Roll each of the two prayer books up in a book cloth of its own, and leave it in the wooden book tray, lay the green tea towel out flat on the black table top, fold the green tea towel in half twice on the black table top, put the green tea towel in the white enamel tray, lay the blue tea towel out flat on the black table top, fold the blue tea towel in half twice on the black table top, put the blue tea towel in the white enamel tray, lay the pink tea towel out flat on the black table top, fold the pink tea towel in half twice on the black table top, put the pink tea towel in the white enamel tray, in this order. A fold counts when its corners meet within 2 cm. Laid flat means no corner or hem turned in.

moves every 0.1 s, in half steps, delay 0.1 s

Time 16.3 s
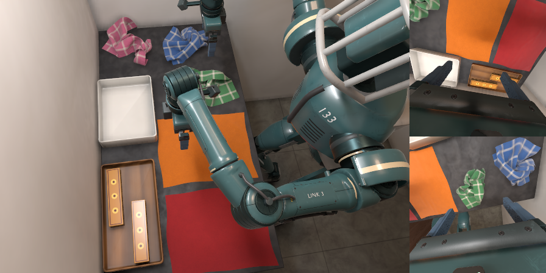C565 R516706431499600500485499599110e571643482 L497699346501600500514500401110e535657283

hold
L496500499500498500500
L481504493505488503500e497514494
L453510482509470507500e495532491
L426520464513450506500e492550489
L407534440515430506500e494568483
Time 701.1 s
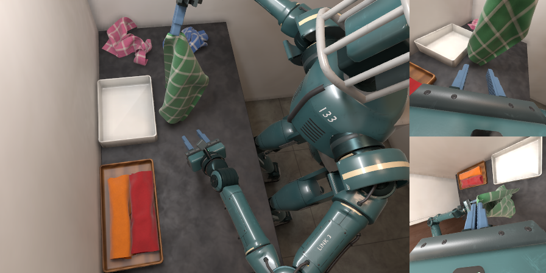C565 R491658394475579444478552582002e535669467 L504730356460544580589500545041e557689245

hold
hold
hold
hold
hold
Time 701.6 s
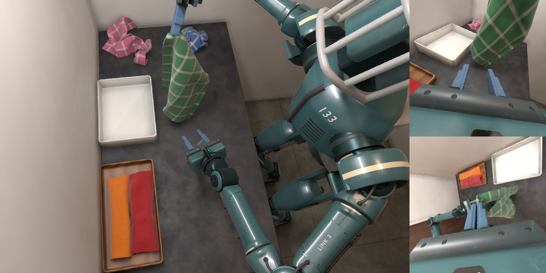C565 R491658394475579444478552582002e535669467 L504730356460544580589500545041e557689245

hold
hold
hold
hold
hold
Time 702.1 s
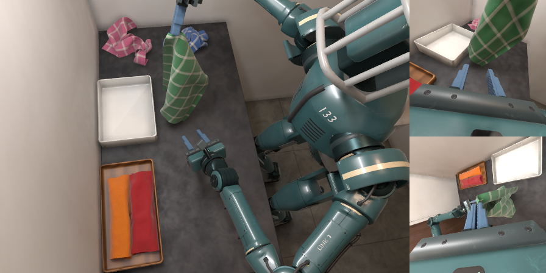C565 R491658394475579444478552582002e535669467 L504730356460544580589500545041e557689245

hold
hold
hold
hold
hold
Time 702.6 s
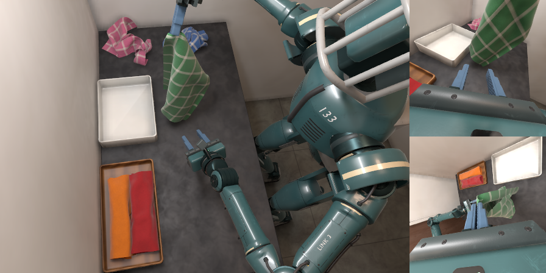C565 R491658394475579444478552582002e535669467 L504730356460544580589500545041e557689245

hold
hold
hold
hold
hold
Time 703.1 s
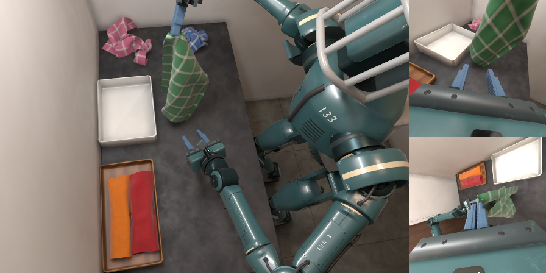C565 R491658394475579444478552582002e535669467 L504730356460544580589500545041e557689245

hold
hold
hold
hold
hold
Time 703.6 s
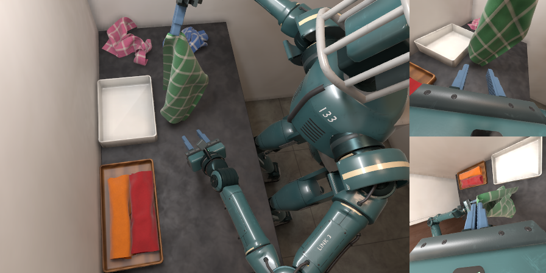C565 R491658394475579444478552582002e535669467 L504730356460544580589500545041e557689245

hold
hold
hold
hold
hold
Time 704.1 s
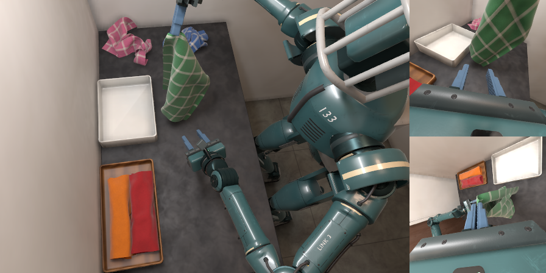C565 R491658394475579444478552582002e535669467 L504730356460544580589500545041e557689245

hold
hold
hold
hold
hold
hold
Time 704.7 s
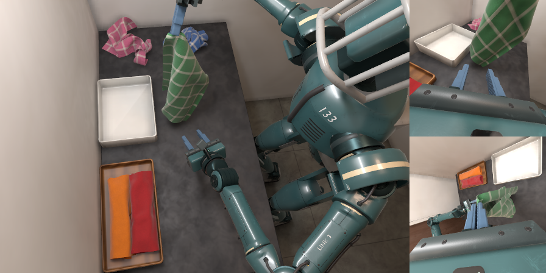C565 R491658394475579444478552582002e535669467 L504730356460544580589500545041e557689245

R500500500503494504500
R500500500503488508500
R500498498503486510500
R502498498505484509500
R502500500508482513500
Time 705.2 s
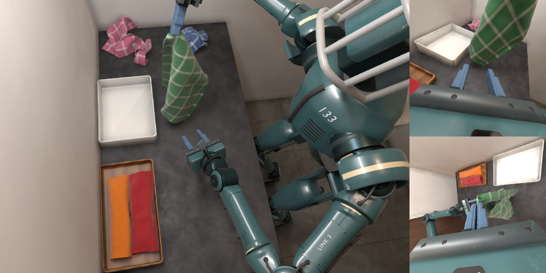C565 R491658394476579444465547581002e534669466 L504730356460544580589500545041e557689245

R502500500506480515500
R502500500506478515500
R502498498508476515500
R502500498510474517500
R502500498509472519500
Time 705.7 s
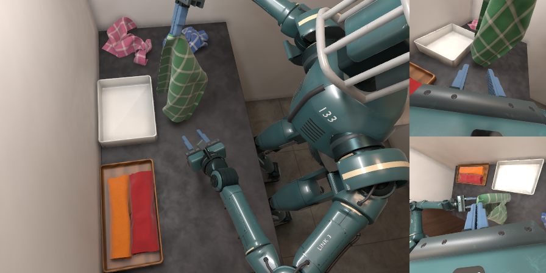C565 R491658394476580445443535575002e533669466 L504730356460544580589500545041e557689245

R502500498509472519500
R502498498509470519500
R502498498511470521500
R502500498511470521500
R502500498511468521500
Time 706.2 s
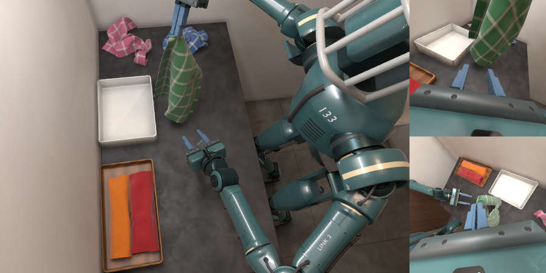C565 R492657393476580445418513555002e532670464 L504730356460544580589500545041e557689245

R502500498511466521500
R502498498509466521500
R502498498509468521500
R502500498511468521500e500498500
R502500498511466523500
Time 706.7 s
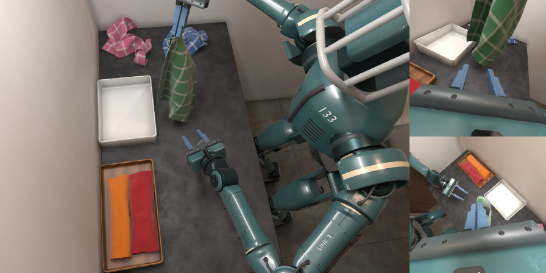C565 R492657393477581446404491527002e531670463 L504730356460544580589500545041e557689245

R502498498511466521500
R502500498509468521500
R502498498509470521500
R502498498509470519500
R502498498509470519500
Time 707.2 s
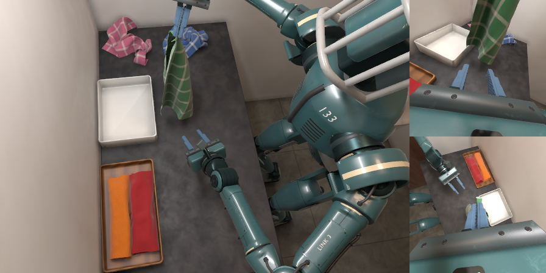C565 R493657392477581446404471497002e530670462 L504730356460544580589500545041e557689245

R502500498509470519500
R502500498508472517500e502492502
R502500498508474517500e509482509
R502498500508476517500
R502498500506476515500
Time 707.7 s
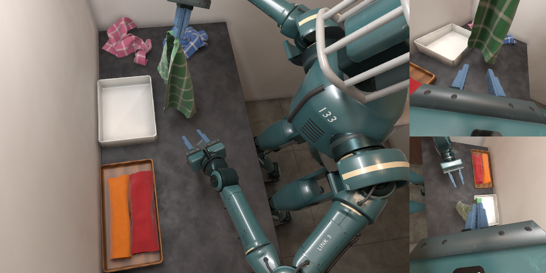C565 R493657392477582447415457471002e531668463 L504730356460544580589500545041e557689245

R500500498506478513500
R500500498506480511500
R502500500505484509500
R502500500505486509500
R500500498503488508500
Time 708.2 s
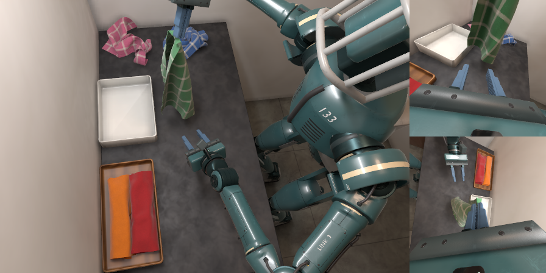C565 R494657391477582447424451456002e531669462 L504730356460544580589500545041e557689245

R500500498503490506500
hold
hold
hold
hold
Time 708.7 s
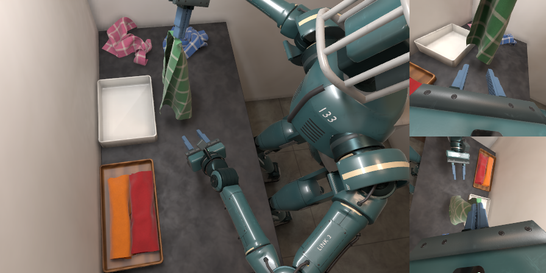C565 R494657391478582447428450452002e530669462 L504730356460544580589500545041e557689245

hold
hold
hold
hold
hold
